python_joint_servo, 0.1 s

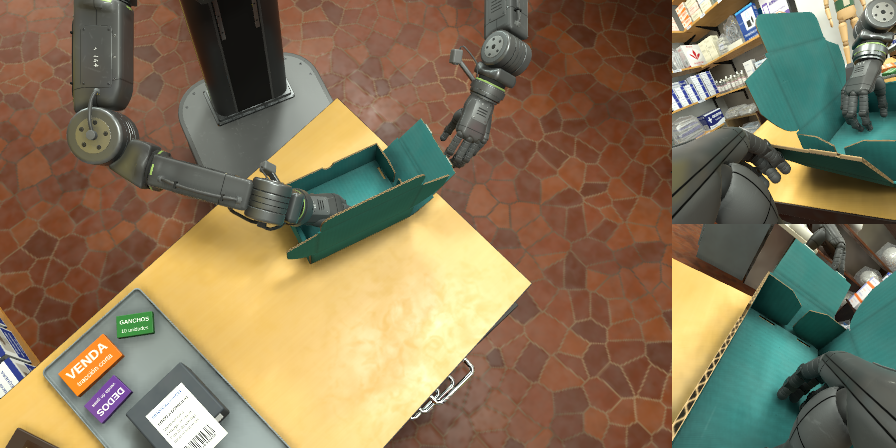R joints 62 31 -75 84 89 -55 -33, 524 -38 15, -6 3 -100, 24 97 1, 51, tips 13 9 105, 17 68 105, 3 76 105, -11 70 102, -23 72 91. L joints 34 64 -46 101 105 -36 -19, 513 218 73, 2 -49 -87, -81 50 -29, 48, tips 13 -9 104, 18 -70 106, 4 -69 105, -10 -70 103, -22 -69 93. Torso joints 642. Base. Camera 940 -221 1184, -31 16 -94, 42 91 1
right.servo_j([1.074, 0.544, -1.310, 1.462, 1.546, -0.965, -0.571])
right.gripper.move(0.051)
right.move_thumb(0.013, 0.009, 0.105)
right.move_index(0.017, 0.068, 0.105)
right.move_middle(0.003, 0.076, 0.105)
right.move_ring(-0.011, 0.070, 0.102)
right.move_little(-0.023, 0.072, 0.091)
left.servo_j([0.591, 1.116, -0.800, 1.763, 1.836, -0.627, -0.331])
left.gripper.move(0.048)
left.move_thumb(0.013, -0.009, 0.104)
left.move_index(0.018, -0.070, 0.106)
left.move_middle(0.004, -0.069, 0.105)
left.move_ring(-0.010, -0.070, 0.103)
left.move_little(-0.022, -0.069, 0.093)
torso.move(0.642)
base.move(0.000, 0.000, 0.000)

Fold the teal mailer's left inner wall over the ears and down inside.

right.servo_j([1.066, 0.532, -1.318, 1.435, 1.548, -0.970, -0.583])
right.gripper.move(0.029)
right.move_thumb(0.013, 0.024, 0.103)
right.move_index(0.017, 0.061, 0.104)
right.move_middle(0.003, 0.068, 0.105)
right.move_little(-0.023, 0.071, 0.092)
left.servo_j([0.617, 1.049, -0.752, 1.694, 1.932, -0.768, -0.583])
left.move_middle(0.004, -0.070, 0.105)
left.move_little(-0.023, -0.072, 0.091)
